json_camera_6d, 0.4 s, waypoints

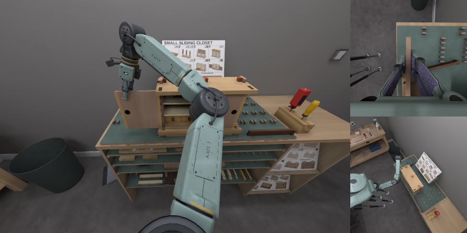R -231 -98 546, -34 76 55, -4 -60 80, 9. Base. Camera 510, 0 -80 -60
{"arm": {"position": [-0.231, -0.098, 0.546], "rotation": [-0.940, -0.246, -0.236, -0.045, -0.596, 0.802], "gripper": 0.009}, "base": [0.000, 0.000, 0.000]}

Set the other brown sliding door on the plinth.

{"arm": {"position": [-0.188, -0.100, 0.546], "rotation": [-0.941, -0.244, -0.234, -0.045, -0.596, 0.802], "gripper": 0.000}, "base": [0.000, 0.000, 0.000]}
